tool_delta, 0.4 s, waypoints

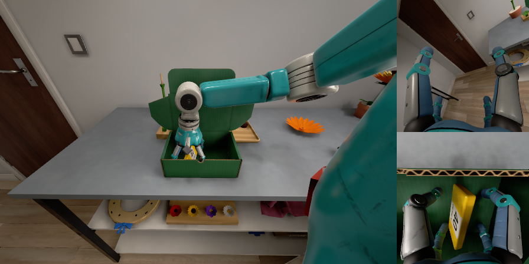R -33 332 335, -4 100 -1, -71 -2 71, 89, tips 0 -54 123, 51 0 123, 0 49 123, -51 0 123. L -424 -18 -323, -43 18 89, 90 -5 44, 126, tips 0 73 123, 73 0 123, 0 -73 123, -73 0 123. Base. Head -44 34. Camera 351, 0 56 83, 100 0 0

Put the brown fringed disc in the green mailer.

R500501500498500500496t500504500i498500500m500501500r502500500 L500500500500500500500 B500500500 E500500
